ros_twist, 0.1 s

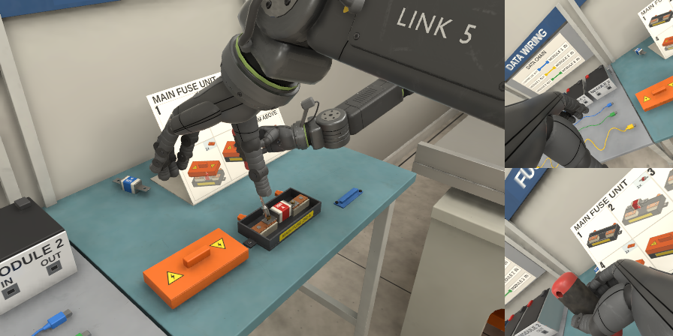R 601 -33 212, 47 87 -16, 85 -49 -20, 21, tips 14 20 104, 17 54 105, 3 53 105, -11 52 102, -23 50 91. L 399 377 425, 0 0 -100, -100 0 0, 81, tips 13 10 103, 18 -89 104, 3 -90 105, -11 -90 102, -24 -88 86. Base. Camera 201 678 648, 40 -76 -51, -89 -46 -1

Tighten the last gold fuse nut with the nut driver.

right_twist: {linear: {x: -0.019, y: -0.001, z: -0.004}, angular: {x: 0.00, y: 0.00, z: 0.00}}
right_gripper: {position: 0.006}
right_thumb: {thumb_x: 0.000, thumb_y: 0.000, thumb_z: 0.000}
right_index: {index_x: 0.000, index_y: 0.000, index_z: 0.000}
right_middle: {middle_x: 0.000, middle_y: 0.000, middle_z: 0.000}
right_ring: {ring_x: 0.000, ring_y: 0.000, ring_z: 0.000}
right_little: {little_x: 0.000, little_y: 0.000, little_z: 0.000}
left_twist: {linear: {x: 0.000, y: 0.000, z: 0.000}, angular: {x: 0.00, y: 0.00, z: 0.00}}
left_gripper: {position: 0.081}
left_thumb: {thumb_x: 0.000, thumb_y: 0.000, thumb_z: 0.000}
left_index: {index_x: 0.000, index_y: 0.000, index_z: 0.000}
left_middle: {middle_x: 0.000, middle_y: 0.000, middle_z: 0.000}
left_ring: {ring_x: 0.000, ring_y: 0.000, ring_z: 0.000}
left_little: {little_x: 0.000, little_y: 0.000, little_z: 0.000}
cmd_vel: {linear: {x: 0.000, y: 0.000}, angular: {z: 0.00}}
